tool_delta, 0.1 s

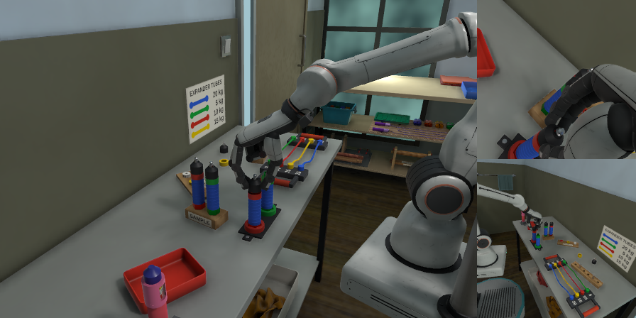R 39 419 799, -2 100 0, -96 -2 28, 26, tips 23 43 176, 33 91 178, 9 91 178, -15 61 79, -31 59 72. Base. Camera 567, 0 41 91, 100 1 0

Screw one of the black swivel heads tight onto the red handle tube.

R501499502500499519485t501513496i499493498m500493498r500500500l501500500 B500500500
